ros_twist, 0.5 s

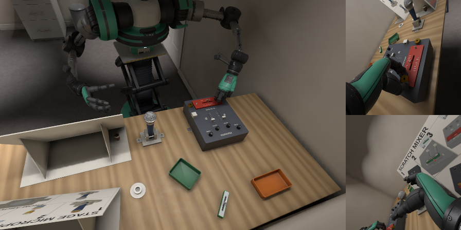R 393 -299 213, 45 88 16, 89 -46 1, 96, tips 15 -12 123, 21 106 124, 4 106 125, -13 107 122, -28 104 102. L 515 223 100, 0 0 -100, -55 84 0, 17, tips 16 -30 124, 24 -62 125, 6 -62 125, -10 -41 57, -22 -41 52. Base. Camera 983 -368 744, -54 36 -76, 48 88 8

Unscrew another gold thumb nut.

right_twist: {linear: {x: 0.000, y: 0.000, z: 0.000}, angular: {x: 0.00, y: 0.00, z: 0.00}}
right_gripper: {position: 0.096}
right_thumb: {thumb_x: 0.000, thumb_y: 0.000, thumb_z: 0.000}
right_index: {index_x: 0.000, index_y: 0.000, index_z: 0.000}
right_middle: {middle_x: 0.000, middle_y: 0.000, middle_z: 0.000}
right_ring: {ring_x: 0.000, ring_y: 0.000, ring_z: 0.000}
right_little: {little_x: 0.000, little_y: 0.000, little_z: 0.000}
left_twist: {linear: {x: -0.003, y: -0.001, z: -0.001}, angular: {x: -0.01, y: 0.01, z: 1.50}}
left_gripper: {position: 0.002}
left_thumb: {thumb_x: -0.001, thumb_y: -0.002, thumb_z: -0.002}
left_index: {index_x: 0.000, index_y: 0.000, index_z: 0.000}
left_middle: {middle_x: 0.000, middle_y: 0.000, middle_z: 0.000}
left_ring: {ring_x: 0.000, ring_y: -0.004, ring_z: -0.001}
left_little: {little_x: -0.001, little_y: -0.003, little_z: -0.003}
cmd_vel: {linear: {x: 0.000, y: 0.000}, angular: {z: 0.000}}
